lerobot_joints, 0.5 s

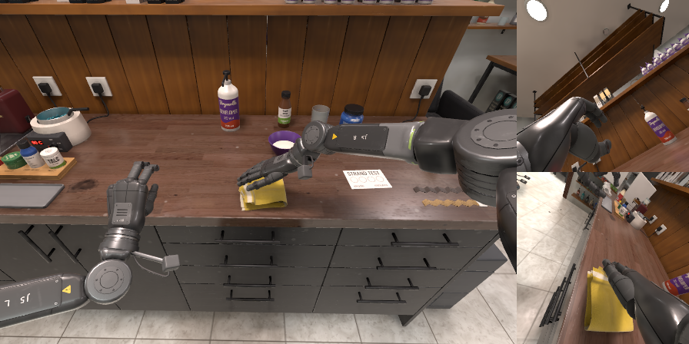R joints 100 18 -124 64 -37 39 128, 577 -43 952, 0 -1 -100, 32 95 -1, 30, tips 56 104 74, 27 144 97, 4 153 102, -17 144 98, -40 123 85. L joints 54 63 -89 122 -60 -72 117, 506 240 1067, 96 -2 -30, -30 0 -96, 30, tips 11 -28 124, 21 -74 126, 4 -73 126, -10 -43 56, -22 -42 51. Torso joints 343. Base. Head 0 39. Camera 84 1 1445, 77 0 -64, 0 -100 0
{"right_j1.pos": 99.5, "right_j2.pos": 17.9, "right_j3.pos": -123.7, "right_j4.pos": 64.3, "right_j5.pos": -37.3, "right_j6.pos": 38.9, "right_j7.pos": 128.5, "right_grip.pos": 31, "right_thumb_x.pos": 55.8, "right_thumb_y.pos": 103.7, "right_thumb_z.pos": 74.0, "right_index_x.pos": 26.8, "right_index_y.pos": 143.7, "right_index_z.pos": 96.9, "right_middle_x.pos": 4.2, "right_middle_y.pos": 153.0, "right_middle_z.pos": 102.0, "right_ring_x.pos": -17.5, "right_ring_y.pos": 144.4, "right_ring_z.pos": 97.8, "right_little_x.pos": -40.2, "right_little_y.pos": 122.9, "right_little_z.pos": 85.0, "left_j1.pos": 54.3, "left_j2.pos": 63.2, "left_j3.pos": -89.3, "left_j4.pos": 122.3, "left_j5.pos": -60.1, "left_j6.pos": -72.1, "left_j7.pos": 117.0, "left_grip.pos": 32, "left_thumb_x.pos": 11.1, "left_thumb_y.pos": -28.2, "left_thumb_z.pos": 124.0, "left_index_x.pos": 21.2, "left_index_y.pos": -74.5, "left_index_z.pos": 125.5, "left_middle_x.pos": 3.7, "left_middle_y.pos": -72.6, "left_middle_z.pos": 125.6, "left_ring_x.pos": -10.0, "left_ring_y.pos": -42.6, "left_ring_z.pos": 55.7, "left_little_x.pos": -22.1, "left_little_y.pos": -41.6, "left_little_z.pos": 50.8, "t1.pos": 342.8, "forward.pos": 0.0, "left.pos": 0.0, "turn_left.pos": 0.0, "pan.pos": -0.1, "tilt.pos": 39.1}

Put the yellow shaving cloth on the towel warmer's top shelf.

{"right_j1.pos": 101.0, "right_j2.pos": 23.5, "right_j3.pos": -126.4, "right_j4.pos": 74.7, "right_j5.pos": -38.2, "right_j6.pos": 23.8, "right_j7.pos": 134.9, "right_grip.pos": 31, "right_thumb_x.pos": 55.9, "right_thumb_y.pos": 103.6, "right_thumb_z.pos": 74.0, "right_index_x.pos": 26.8, "right_index_y.pos": 143.2, "right_index_z.pos": 96.8, "right_middle_x.pos": 4.2, "right_middle_y.pos": 152.9, "right_middle_z.pos": 102.4, "right_ring_x.pos": -17.5, "right_ring_y.pos": 144.9, "right_ring_z.pos": 97.4, "right_little_x.pos": -39.8, "right_little_y.pos": 122.6, "right_little_z.pos": 85.6, "left_j1.pos": 48.3, "left_j2.pos": 61.6, "left_j3.pos": -93.9, "left_j4.pos": 125.9, "left_j5.pos": -71.1, "left_j6.pos": -79.7, "left_j7.pos": 116.6, "left_grip.pos": 32, "left_thumb_x.pos": 11.1, "left_thumb_y.pos": -28.1, "left_thumb_z.pos": 124.0, "left_index_x.pos": 21.2, "left_index_y.pos": -74.7, "left_index_z.pos": 125.5, "left_middle_x.pos": 3.6, "left_middle_y.pos": -72.8, "left_middle_z.pos": 125.7, "left_ring_x.pos": -10.2, "left_ring_y.pos": -42.3, "left_ring_z.pos": 56.1, "left_little_x.pos": -21.6, "left_little_y.pos": -41.4, "left_little_z.pos": 51.4, "t1.pos": 343.8, "forward.pos": 0.1, "left.pos": -0.1, "turn_left.pos": 0.0, "pan.pos": 0.0, "tilt.pos": 39.0}
